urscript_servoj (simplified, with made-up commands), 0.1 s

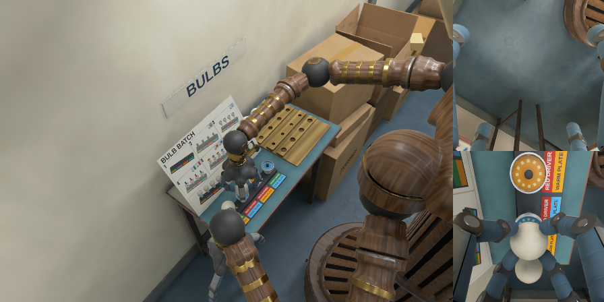R joints -6 76 -91 83 75 -87 -46, 553 262 120, 1 0 -100, -72 69 0, 47, tips 0 -33 177, 34 0 178, 1 34 177, -33 0 178. L joints -66 -66 102 140 82 -116 111, 318 538 260, 0 0 -100, 0 -100 0, 195, tips 0 110 179, 110 0 179, 0 -110 179, -110 0 179. Torso joints 357. Base. Camera 52 723 1219, 48 -40 -78, -74 -66 -11
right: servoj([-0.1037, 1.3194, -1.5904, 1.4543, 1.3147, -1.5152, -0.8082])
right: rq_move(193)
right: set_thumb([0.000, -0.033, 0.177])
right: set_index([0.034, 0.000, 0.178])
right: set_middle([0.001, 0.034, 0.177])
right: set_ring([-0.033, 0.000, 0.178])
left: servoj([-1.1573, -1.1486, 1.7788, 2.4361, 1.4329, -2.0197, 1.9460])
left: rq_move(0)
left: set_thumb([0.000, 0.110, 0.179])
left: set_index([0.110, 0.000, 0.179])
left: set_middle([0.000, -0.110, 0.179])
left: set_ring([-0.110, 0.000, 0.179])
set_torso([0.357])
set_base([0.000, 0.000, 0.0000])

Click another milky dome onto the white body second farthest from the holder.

right: servoj([-0.1030, 1.3033, -1.5987, 1.4446, 1.3002, -1.5023, -0.8152])
right: rq_move(213)
right: set_thumb([0.000, -0.012, 0.166])
right: set_index([0.002, -0.002, 0.160])
right: set_middle([0.002, 0.004, 0.161])
right: set_ring([-0.002, 0.001, 0.160])
set_base([0.000, 0.000, 0.0002])
